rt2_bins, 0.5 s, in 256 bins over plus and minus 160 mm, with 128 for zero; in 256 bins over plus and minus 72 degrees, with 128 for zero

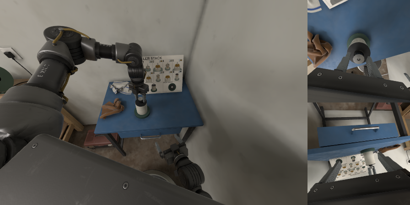R 346 19 870, 67 57 -47, -65 76 0, 110. L 527 245 954, -1 -1 -100, -17 -99 1, 48. Base. Head 18 50. Camera 124 24 1455, 61 20 -77, 31 -95 0

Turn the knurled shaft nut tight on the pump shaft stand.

0 128 128 128 128 128 128 0 128 128 128 129 128 209 145 128 128 128 128 128
